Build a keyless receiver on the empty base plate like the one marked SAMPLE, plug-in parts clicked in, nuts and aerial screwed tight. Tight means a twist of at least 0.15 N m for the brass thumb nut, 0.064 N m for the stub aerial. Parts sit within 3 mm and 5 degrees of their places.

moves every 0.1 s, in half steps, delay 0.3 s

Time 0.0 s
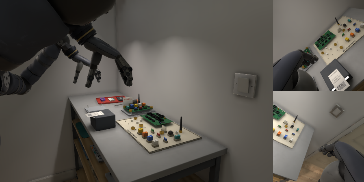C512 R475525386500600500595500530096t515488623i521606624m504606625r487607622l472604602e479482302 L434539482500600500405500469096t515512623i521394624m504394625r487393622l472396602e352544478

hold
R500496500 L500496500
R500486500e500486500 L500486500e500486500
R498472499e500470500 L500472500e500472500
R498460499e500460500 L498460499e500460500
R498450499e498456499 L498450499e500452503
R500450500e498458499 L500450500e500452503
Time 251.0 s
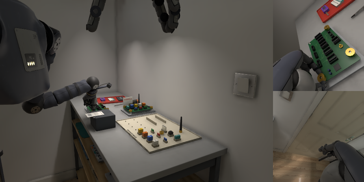C512 R493491323500600500600500505096t515488623i521606624m504606625r487607622l472604602e439475253 L429594529500600500537500407008t516470624i516439624m507456563r490459557l478459551e371563462

L499500502501588498500e406422524
L499500502501588498500t498489497
L500498500498586499500t498488497i501508498e433418532
L502498501498570499500t499494498i501505499e461450515
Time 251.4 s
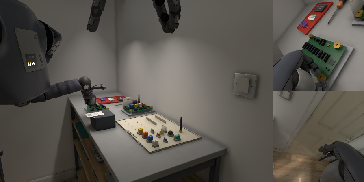C512 R493491323500600500600500505096t515488623i521606624m504606625r487607622l472604602e439475253 L429594529499600500483500401008t516470624i516439624m507455563r490457556l478458551e353550465

L500498503501536498500t500501500i500501500e487488498
L499496502501512498500t500502500i500499500
L500498500t500503500i500498500
hold
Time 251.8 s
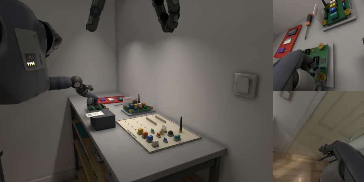C512 R493491323500600500600500505096t515488623i521606624m504606625r487607622l472604602e439475253 L429594529499600500440500420008t516470624i516438624m507455563r490457556l478458551e344540469

hold
Lt500502500i500499500m500501504r500501502l500501502
Li500498500m500501506r500502506l501502505
L500496500500492500500i499497501m500500506r500502504l500501504
L500486500500478500500t499501500m500500503r500503504
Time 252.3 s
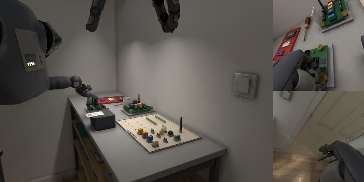C512 R493491323500600500600500505096t515488623i521606624m504606625r487607622l472604602e439475253 L428594529500600500439500421012t516473624i516436624m507455563r490457556l478458551e344539469

L500484500500458500500i499498500m500500502r500502504l500500502
L500492500500436500500i500499500m499500502
L500498500500420500500
L500500500500416500500m500500502r500500502l500500502e584570476
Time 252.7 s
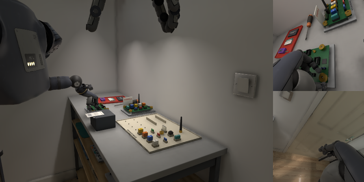C512 R493491323500600500600500505096t515488623i521606624m504606625r487607622l472604602e439475253 L428592529500600500445500417015t516474624i515433625m507456569r490459561l478460555e346542468

L501502498500416500500m500500502e580550500
L500502500500414503500m500500502r500499501e578538519
L499504502500424503500m500500502r500499501l501500501
L500512500499444502500m500500502e562526504
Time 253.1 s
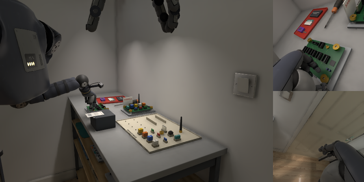C512 R493491323500600500600500505096t515488623i521606624m504606625r487607622l472604602e439475253 L428591529501600500505500400016t515474624i515431625m506456571r490461565l478460558e364560460

L501516498499464502500e539514502
Ll500501501e517506500
hold
L497502500500500500500
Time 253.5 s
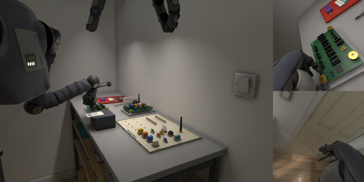C512 R493491323500600500600500505096t515488623i521606624m504606625r487607622l472604602e439475253 L428593529500600500553500415016t515475624i515431625m506457574r490460566l479460559e377565462

Lt500494500i500507500
L500500500t500489500i501512500
Lt500498499i500502499
Lt501495498i501502498m500500498r500500498l500499498
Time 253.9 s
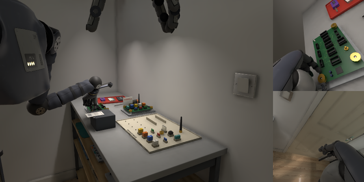C512 R493491323500600500600500505096t515488623i521606624m504606625r487607622l472604602e439475253 L428594529500600500556500417016t515475624i515431625m506457574r490460566l479461560e378565462

Lt501491497i501505497m500500497r500500497l501500497
Lt501489497i501507497m500500497l501499497
L500500503500520500500t501488497i501507498m500500497r500500497l501499497
L500500503500562500500t502487497m500500497r500500497
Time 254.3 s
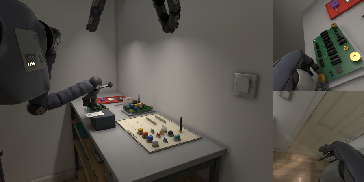C512 R493491323500600500600500505096t515488623i521606624m504606625r487607622l472604602e439475253 L428594529500600500556500417010t515472624i516438624m506456573r490460565l478461559e378565462

L499498504500592500500m500500497r500500497l500500498e387442510
L499498502501604498500i501507498m500500497r500500497l500500498
L500500503501606498500t500489497m500500497l500500498
L502500501498606499500t499489497i501509498m500500497r500499497l500499498
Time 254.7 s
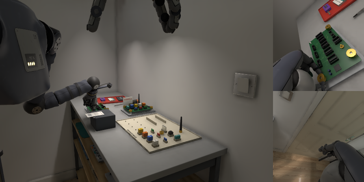C512 R493491322500600500600500505096t515488623i521606624m504606625r487607622l472604602e439475253 L428594529499600500529500404008t515471624i516439624m506456569r490460561l479460555e365559463

L503498500498586499500t500494499i501505499m500500499r500500499l500500499e435422533
L502496501501544498500t500500501i500501500m500500502r500500501l500500501
Lt500502500i500499499m500500502
Lt500502500i500498500
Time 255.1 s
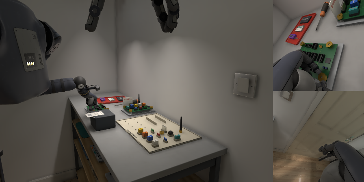C512 R493491323500600500600500505096t515488623i521606624m504606625r487607622l472604602e439475253 L428594529499600500461499408007t516470624i516438624m507456566r490460559l479460553e348543468

hold
Li500499500
L500496500498494499500t500501500m500500502r500500502l500500501
L500488500498478499500t499502500i499498501m500501503l500500502
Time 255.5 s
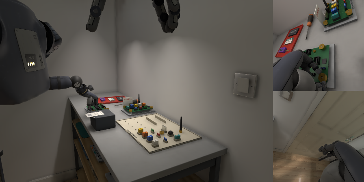C512 R493491323500600500600500505096t515488623i521606624m504606625r487607622l472604602e439475253 L429594529500600500444500417011t516472624i516437624m507456567r490460560l478460554e344539470

L500486500500458500500i499497501m500501504
L500492500502438501500i500497501m500501503r500500502l500500502
L501498498502426501500i500498500
L500500500500422500500m500500502r500500502l500500502
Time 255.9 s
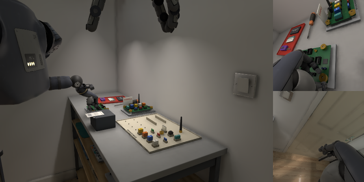C512 R493491323500600500600500505096t515488623i521606624m504606625r487607622l472604602e439475253 L428592529500600500454500411013t516473624i515435625m507457570r490460561l478460555e348545467

L500500500500420500500r500500502e588560486
L498502499499420502500r500500502
L500506500499428502500m499499501r500500502l501501502
L501514498499446502500
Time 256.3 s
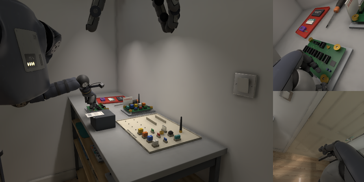C512 R493491323500600500600500505096t515488623i521606624m504606625r487607622l472604602e439475253 L428591529501600500508500400014t516474624i515432625m507457573r490460564l478460557e365560461

L500516500500466503500l500501501
hold
L498502499500496500500
hold
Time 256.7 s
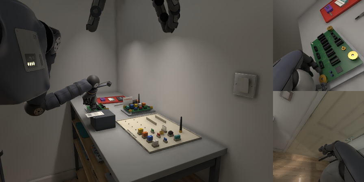C512 R493491323500600500600500505096t515488623i521606624m504606625r487607622l472604602e439475253 L428593529500600500553500415015t516474624i515432625m506457574r490460566l479461559e380567460

Li500507500l501500500
Li501511500
Lt500497500i500501500
Lt500490498i500504498m500500499r500500499l500500499
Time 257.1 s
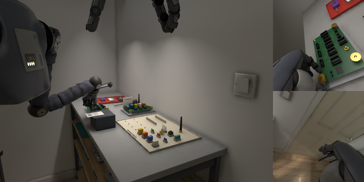C512 R493491323500600500600500505096t515488623i521606624m504606625r487607622l472604602e439475253 L428594529500600500556500417015t515475624i515432625m506457574r490460566l478461559e380567459

Lt501485497i501507497m500500497r500500497l500500497
Lt501484497i501510497
Lm500500497r500500497l501500497
Lm500500497r500500497l501499498
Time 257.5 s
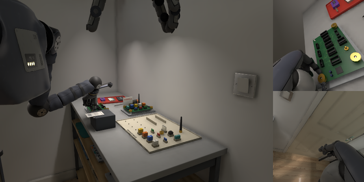C512 R493491323500600500600500505096t515488623i521606624m504606625r487607622l472604602e439475253 L428594529500600500556500417011t515473624i516438625m506456574r490460566l479461559e380567459

L499500504500520500500m500500497l501499498
L499502504500562500500m500500497r499500497l500500498e421468508
L499500504500594500500t501487496m500500497l500500498
L498500503500604500500m500500497r500499497l500500498
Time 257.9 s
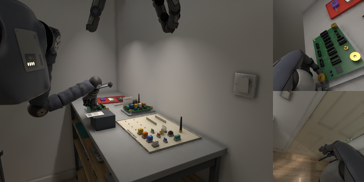C512 R493491322500600500600500505096t515488623i521606624m504606625r487607622l472604602e439475253 L428594528500600500556500417008t516471625i516439625m506456570r491460562l479460556e380567459

L498500503501604498500e384410530
L500500503501606498500m500500497r500499498l500499498
L504498501500586497500t500494498i501505498m500500499r500500499l500500499
L503498500500544497500t500501500i500501500m500500501r500501501l500500501e467452523
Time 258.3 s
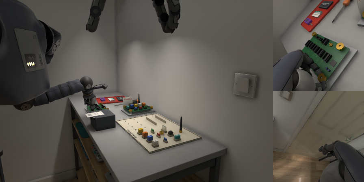C512 R493491322500600500600500505096t515488623i521606624m504606625r487607622l472604602e439475253 L428594529499600500490500401007t516470624i516439625m506456566r490460558l479460553e354551464

Lt500503500i500499500
Lt500503500i500498500
L501498498t500504500i500497500
hold
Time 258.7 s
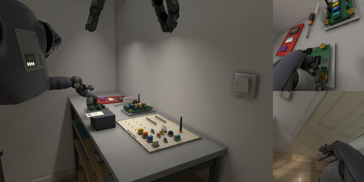C512 R493491323500600500600500505096t515488623i521606624m504606625r487607622l472604602e439475253 L428594529500600500444500417009t516471624i515438625m506456565r491460558l479460552e344539470

Li500498500m500500501r500500501
Li500498500m500499503r500500502l500500502
L500496500500494500500i500498500m500499504r499499505e508518486
L500488500500478500500t499500500i499498500m500499504l501502503e522540471
